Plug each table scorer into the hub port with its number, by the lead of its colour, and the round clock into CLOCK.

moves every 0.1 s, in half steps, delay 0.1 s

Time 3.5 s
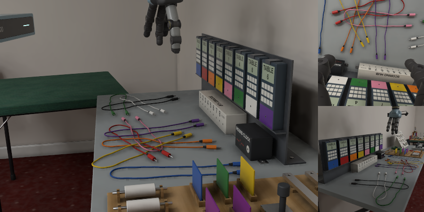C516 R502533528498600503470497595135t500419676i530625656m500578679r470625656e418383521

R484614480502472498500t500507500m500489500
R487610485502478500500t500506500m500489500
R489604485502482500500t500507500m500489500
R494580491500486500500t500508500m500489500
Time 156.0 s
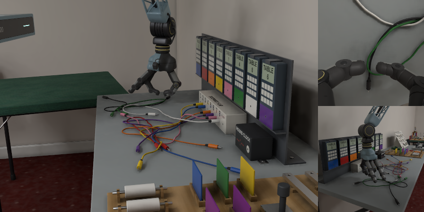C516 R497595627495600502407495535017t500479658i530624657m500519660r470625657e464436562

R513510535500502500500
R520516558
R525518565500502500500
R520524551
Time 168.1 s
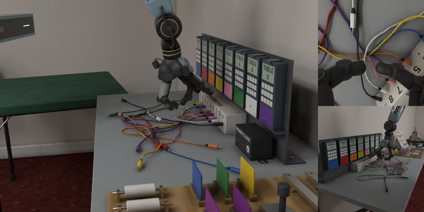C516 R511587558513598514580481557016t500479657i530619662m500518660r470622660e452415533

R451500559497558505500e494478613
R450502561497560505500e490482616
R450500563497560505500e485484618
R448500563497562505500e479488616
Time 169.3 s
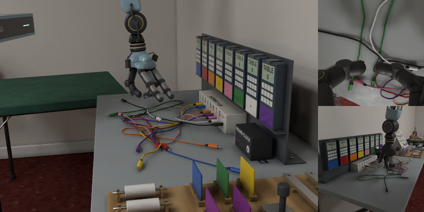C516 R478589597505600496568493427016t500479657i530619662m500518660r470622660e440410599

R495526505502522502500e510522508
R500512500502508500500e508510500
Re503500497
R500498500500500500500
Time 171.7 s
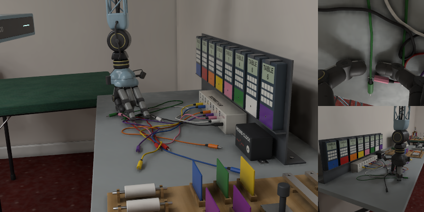C516 R462603591502600496552495415015t500480657i530619662m500518660r470625656e448419595

Rm500495500
Rt500503501m500495500
Rm500495500
Rt500503501m500495500
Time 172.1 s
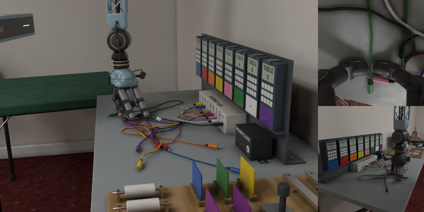C516 R462603591502600496552495415005t500484657i530619662m500512660r470625657e448419595

Rt500503501m500495500
Rt500503501m500495500
Rt500503501m500495500
Rt500504501m500494500
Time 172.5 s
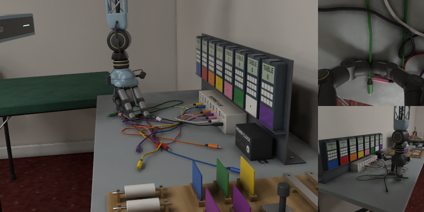C516 R462603591503600496552495415000t500486657i530619662m500508660r470624657e448419595

Rt500501500i500505495m500496498r500499501
R500506500t500503498i500502498m500493496r500496503
Rt500505497i500498502m500490494r500493506
Ri500495504r500493506
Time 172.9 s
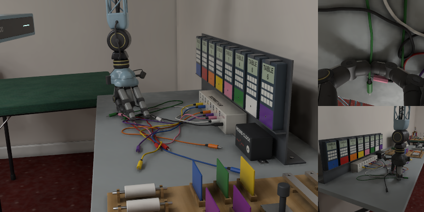C516 R462603591503600496552495415000t500487658i530618662m500508661r470623658e448419595

R500502500i500494505m500491495r500492506
R500498502i500493505r500492506
R498488508497498497500i500493505r500492506
R497478516493492494500i500494504r500492505
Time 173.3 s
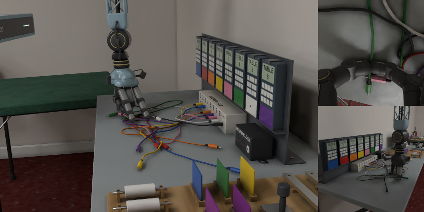C516 R462603591503600495552494415000t500488657i530614666m500507660r470616664e447419596

R495476525491476494500r500492505
R496478530493458494500r500492505
R497488534495442497500i500503498r500492505
R499494535497434497500r500492504
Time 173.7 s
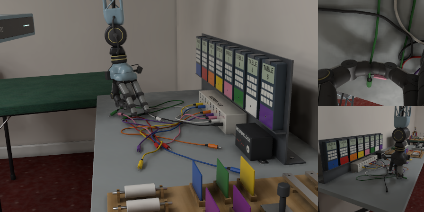C516 R462599595508599491565488425000t500488657i530604673m500507660r470606671e440415607

R499500535498436500500r500495502
R498504528500446500500r500497501
R498512518500464498500r500496502
R498518510500480498500t500504498i500505497m500492495
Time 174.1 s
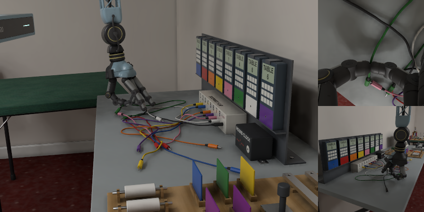C516 R461598602512599494591486460000t500488657i530605672m500507660r470599675e437415611

Rt500501499i500509494m500497497r500506497
Rt500495500m500506499r500517490
Rt500492501i500513490m500511500r500522486
R500500500t500492501i500509493m500511500r500520486
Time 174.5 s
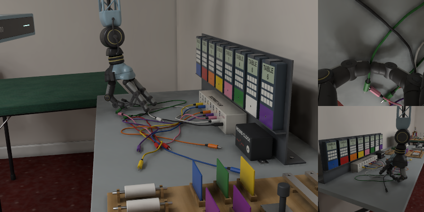C516 R461601604514599495594486469000t500487657i530612668m500508660r470603672e438417612

Rr500514489
Ri500505495m500503500
Rt500499500i500505495
hold
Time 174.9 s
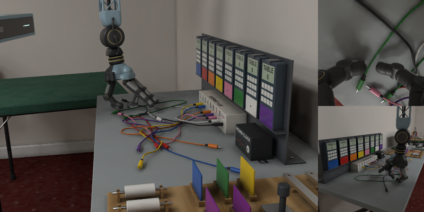C516 R461601604514599495594486468016t500479658i530620661m500519660r470623658e438417611

Ri500503497
hold
Ri500503497
Ri500503497
R500496500i500503497
R502480500500504502500i500503497
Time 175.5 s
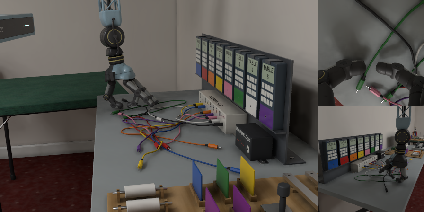C516 R461601604513599495594486468016t500479658i530617663m500519660r470625657e438417611

R505466505502512502500
R515468515505532507500i500505496
R523482525506548511500
R524496523506546511500
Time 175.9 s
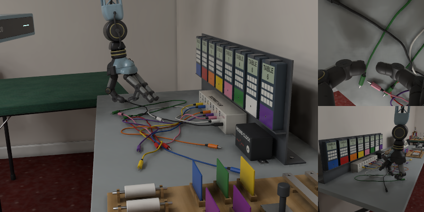C516 R463595606510599496588490454016t500479658i530617664m500519660r470625657e436412609

R515500515505534507500i500505496
R507500506i500505496
hold
R500500500500500500500
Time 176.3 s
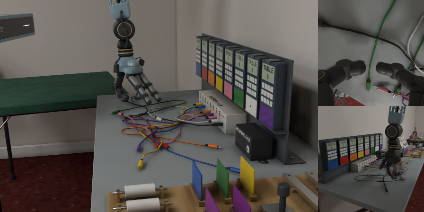C516 R466595609504600497577495437016t500479658i530623658m500519660r470625657e437413608

Ri500502498
R498500498
R489504485
R476508470
R459514450500502500500
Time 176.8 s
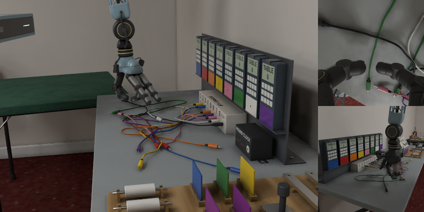C516 R465595608504600497577494437016t500479658i530623659m500519660r470625657e437413607

R455518443
R466524458
R482528478t500502500i500502498m500498500
R493530494t500505500m500495500
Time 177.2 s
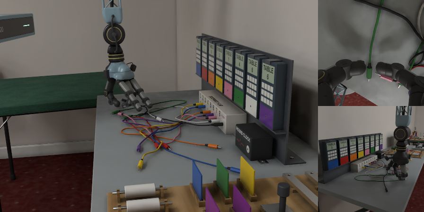C516 R457599598504600497577494436016t500479658i530623659m500519660r470625657e442414600

R496526499
R500514500t500504500m500495500
R502506498t500503501m500495500
Rm500495500
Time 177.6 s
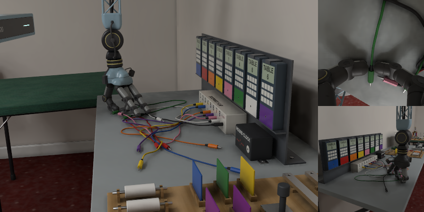C516 R456603597504600497577495436007t500484657i530622659m500514660r470625657e445418600

R502504498t500502501m500495500
R502502498t500499501m500499500
R502500498t500503499i500500499m500493496r500497503
R500494498498502500500t500502499i500499500m500495497r500495505
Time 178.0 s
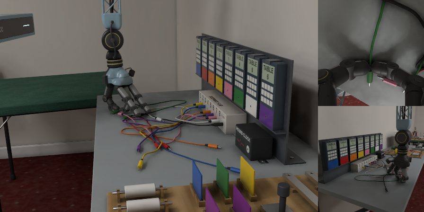C516 R456603597504600497577495436001t500485657i530622659m500510660r470625657e445418600

R500484500497502497500r500494505
R500470502495500495500i500501499m500496498r500498502
R501464504495500493500
R502466502493500492500i500503497m500496498r500502498
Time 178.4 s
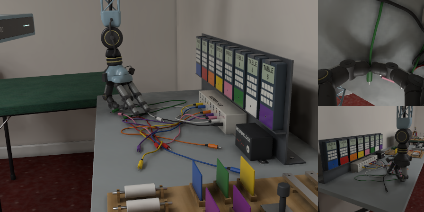C516 R456600597506600495576492436000t500485657i530617664m500509659r470617663e442415603

R502472502493500494500t500503499i500502498m500495498
Ri500501499r500498501
Rt500504498m500494497r500495504
R500500498t500505498i500502499m500493496r500492506
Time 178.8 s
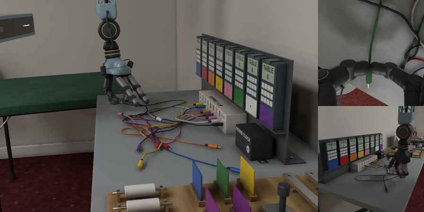C516 R457594598510599491576487436000t500486657i530614666m500508660r470619662e434411610

Ri500501499m500492495r500492506
Rt500506497m500491495
R500500500500498498500i500499501m500490494r500496503
R502492500500490498500t500507497i500495503m500489494r500496502
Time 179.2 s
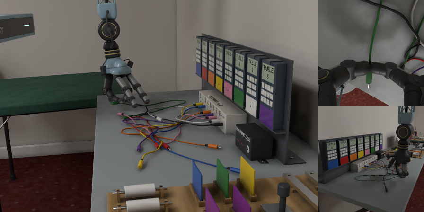C516 R457594598510599491576486436000t500486657i530614666m500508660r470611668e434411610

R502480498502478500500
R514470491503456503500t500507496i500496503m500488493r500497502
R528466483503436503500i500495503m500487492r500495502
R544472477503426503500t500508495i500496502m500486491r500496502
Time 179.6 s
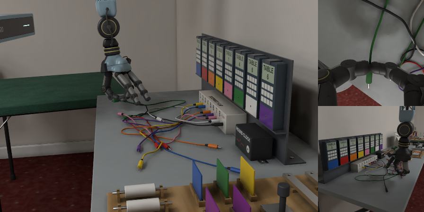C516 R458591597511599494585487450000t500487658i530610669m500508660r470607670e434407605

R552484474503426503500i500500499r500498501
R557492471505428503500t500509494i500499500m500485490r500502499
R557496471503432505500m500484489r500503499
R559496472503434505500t500511494i500499501m500483489r500502499
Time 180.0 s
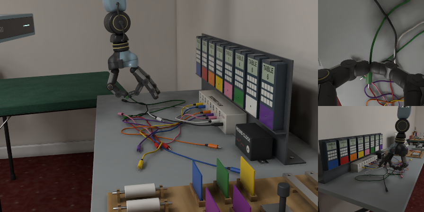C516 R468587593510599502599490500000t500487658i530607670m500508660r470604672e440404586

R559498474503434505500
R560500470503432505500t500511493m500482488
R560500468501430504500
R564498471501426504500t500512493i500499500m500480487
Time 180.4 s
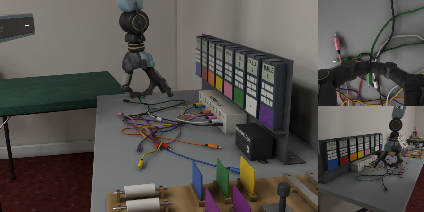C516 R480587587504600507588493547000t500487658i530606671m500508660r470605671e448407564

R568498469499424506500
R573500466499420506500t500513492i500498501m500479486r500499501
R576502469499418506500t500514491m500478485r500498501
R582508472497418503500i500498501m500477484
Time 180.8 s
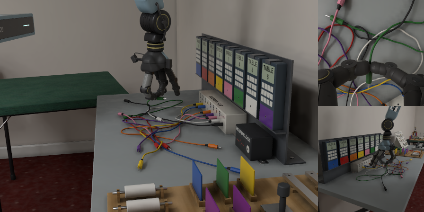C516 R493587581496600506549497587000t500487658i530605671m500508661r470605671e453415541

R586518479498426502500
R586532492498440502500t500515490i500498501m500476483r500498501
R582540499498458502500
R566538506498474500500t500516489i500498501m500475481r500497501
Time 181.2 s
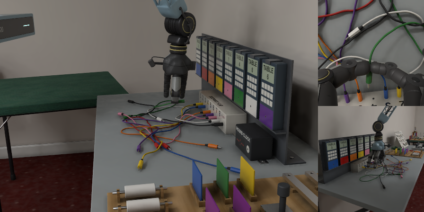C516 R511590576491600501498499600000t500487658i530603672m500507661r470603672e460431530

R548528506498484498500
R523514505t500517488i500497501m500473480r500498501
Rt500518488i500496502r500497502
Rt500515491i500494503m500477484r500494503
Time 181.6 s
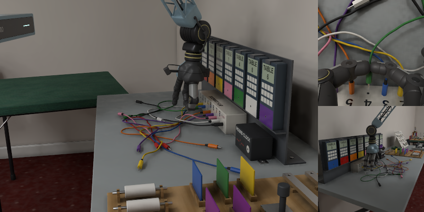C516 R521596577490600499485500599000t500487658i530601673m500507661r470600673e465442532

Rt500511493i500493503m500482488r500492504
Rt500510494m500484490r500494502
R504502501i500498501r500498501
R512502502
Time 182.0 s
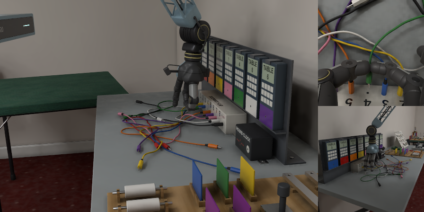C516 R521596577491600499485500599000t500487658i530593676m500508661r470593677e464441532

R518502502
R520502502
R518504502i500501500r500501499
R512506502
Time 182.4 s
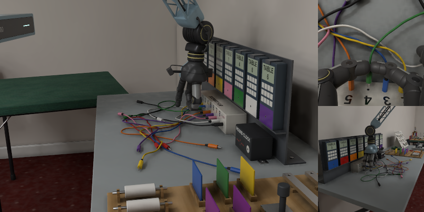C516 R525597577491600499485500599000t500487658i530594677m500508661r470593677e465443533

R510508500
R510508500
R508508500
R508504502
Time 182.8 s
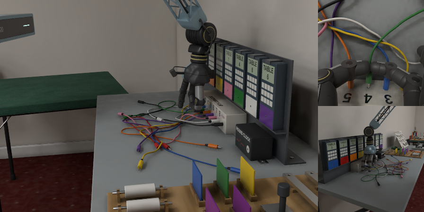C516 R527598578491600499485500599000t500487658i530595676m500508661r470594676e466446533

R508500502t500512492m500481487
R510500500t500514491m500478485
R510498500t500516490m500476483
R512496501t500517488m500473480
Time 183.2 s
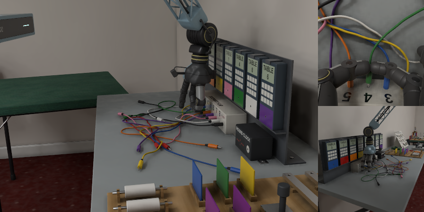C516 R528598578491600499485500599000t500487658i530595676m500508661r470594676e466446534

R510498500500498498500t500519487m500470477
R508498502t500520485m500469475
hold
hold
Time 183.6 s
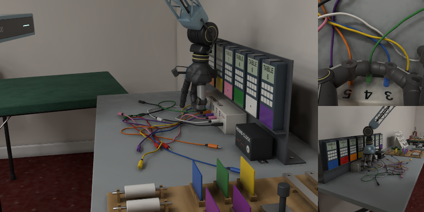C516 R528598578492600499484500599000t500487659i530595676m500507661r470594676e466446534

hold
hold
R512498502500496500500
R518498502500492500500
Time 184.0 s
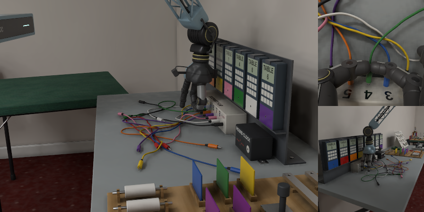C516 R528598578491600499484500599000t500487659i530595676m500507661r470594676e466446534

R522496503500492498500
R524496503498492498500
R523494505
R522494505
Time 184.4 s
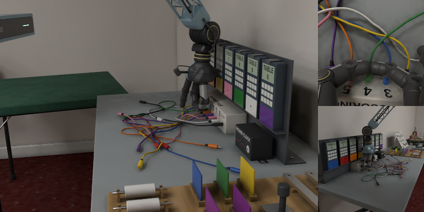C516 R530597578491600497478501598000t500487659i530595676m500507661r470593676e467448534

R520494504502500498500
hold
hold
R510496502
R502498500
